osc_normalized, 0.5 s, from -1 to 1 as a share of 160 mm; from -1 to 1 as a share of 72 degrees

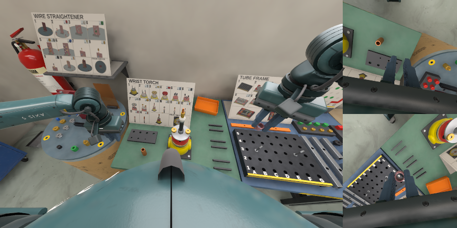R 307 -267 370, 1 1 -100, 56 83 1, 19. L 347 236 221, -1 0 -100, 0 100 0, 16. Base. Head 0 49. Camera 107 0 647, 66 0 -75, 0 -100 0

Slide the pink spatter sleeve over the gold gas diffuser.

[0.000, 0.000, 0.000, 0.000, 0.000, 0.000, 1.00, 0.000, 0.000, 0.000, 0.000, 0.000, 0.000, 0.71, 0.024, 0.025, -0.098, 0.000, 0.000]
